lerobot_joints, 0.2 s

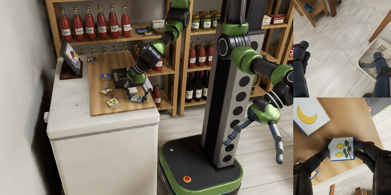R joints -48 11 72 -40 -78 -94, 440 77 881, 0 0 -100, -86 51 0, 50, tips 0 -34 146, 12 33 147, -12 33 147. L joints 90 -1 98 54 -102 25, 242 653 1012, 55 50 -67, 58 -81 -13, 126, tips 0 75 145, 12 -74 147, -12 -74 147. Torso joints 798. Base. Camera 684 1091 1536, -23 -81 -53, -96 28 -1
{"right_j1.pos": -48.3, "right_j2.pos": 11.4, "right_j3.pos": 72.3, "right_j4.pos": -40.5, "right_j5.pos": -78.2, "right_j6.pos": -94.1, "right_grip.pos": 40, "right_thumb_x.pos": 0.0, "right_thumb_y.pos": -34.3, "right_thumb_z.pos": 145.9, "right_index_x.pos": 11.5, "right_index_y.pos": 32.8, "right_index_z.pos": 147.3, "right_middle_x.pos": -11.5, "right_middle_y.pos": 32.8, "right_middle_z.pos": 147.5, "left_j1.pos": 90.4, "left_j2.pos": -0.9, "left_j3.pos": 98.5, "left_j4.pos": 54.0, "left_j5.pos": -102.5, "left_j6.pos": 24.7, "left_grip.pos": 100, "left_thumb_x.pos": 0.0, "left_thumb_y.pos": 75.2, "left_thumb_z.pos": 145.4, "left_index_x.pos": 11.5, "left_index_y.pos": -74.1, "left_index_z.pos": 146.5, "left_middle_x.pos": -11.5, "left_middle_y.pos": -74.1, "left_middle_z.pos": 146.5, "t1.pos": 797.8, "forward.pos": 0.0, "left.pos": 0.0, "turn_left.pos": 0.0}

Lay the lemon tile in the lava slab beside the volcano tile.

{"right_j1.pos": -48.4, "right_j2.pos": 10.8, "right_j3.pos": 75.1, "right_j4.pos": -40.2, "right_j5.pos": -80.0, "right_j6.pos": -95.5, "right_grip.pos": 28, "right_thumb_x.pos": 0.0, "right_thumb_y.pos": -18.3, "right_thumb_z.pos": 141.9, "right_index_x.pos": 11.5, "right_index_y.pos": 21.8, "right_index_z.pos": 144.3, "right_middle_x.pos": -11.5, "right_middle_y.pos": 21.8, "right_middle_z.pos": 144.4, "left_j1.pos": 90.4, "left_j2.pos": -0.9, "left_j3.pos": 98.5, "left_j4.pos": 54.0, "left_j5.pos": -102.5, "left_j6.pos": 24.7, "left_grip.pos": 100, "left_thumb_x.pos": 0.0, "left_thumb_y.pos": 75.2, "left_thumb_z.pos": 145.4, "left_index_x.pos": 11.5, "left_index_y.pos": -74.1, "left_index_z.pos": 146.5, "left_middle_x.pos": -11.5, "left_middle_y.pos": -74.1, "left_middle_z.pos": 146.5, "t1.pos": 797.8, "forward.pos": 0.1, "left.pos": 0.1, "turn_left.pos": 0.0}
